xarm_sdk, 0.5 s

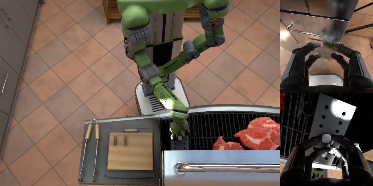R 548 -93 979, 20 2 -98, 8 -100 -1, 18, tips 19 -16 146, 18 18 146, -18 5 141, -18 -5 141. L 255 -43 668, 86 -5 -50, -6 -100 0, 28, tips 18 22 147, 18 -22 147, -18 -22 147, -18 22 147. Base. Camera 868 -337 2318, -42 7 -90, 25 97 -4
right.set_servo_cartesian([548.3, -93.0, 978.7, -179.7, -11.5, 4.4])
right.set_gripper_position(123)
right.move_thumb(18.6, -16.3, 146.1)
right.move_index(18.4, 18.0, 146.4)
right.move_middle(-18.4, 5.4, 141.2)
right.move_ring(-18.4, -5.0, 141.3)
left.set_servo_cartesian([254.6, -43.1, 668.5, 179.6, -60.0, -2.9])
left.set_gripper_position(186)
left.move_thumb(18.4, 21.8, 146.6)
left.move_index(18.4, -21.8, 146.5)
left.move_middle(-18.4, -21.8, 146.5)
left.move_ring(-18.4, 21.8, 146.5)
base.move(0.0, 0.0, 0.0)

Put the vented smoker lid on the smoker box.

right.set_servo_cartesian([548.1, -92.7, 968.4, -179.5, -11.4, 4.4])
right.set_gripper_position(25)
right.move_thumb(18.6, 5.7, 135.9)
right.move_index(18.4, -14.3, 130.3)
right.move_middle(-18.4, -11.5, 131.4)
right.move_ring(-18.4, 12.4, 131.4)
left.set_servo_cartesian([254.4, -43.1, 668.6, 179.7, -60.0, -3.0])
left.set_gripper_position(187)
left.move_index(18.4, -22.1, 146.6)
left.move_middle(-18.4, -22.1, 146.6)
left.move_ring(-18.4, 22.1, 146.6)
base.move(0.1, -0.1, 0.0)
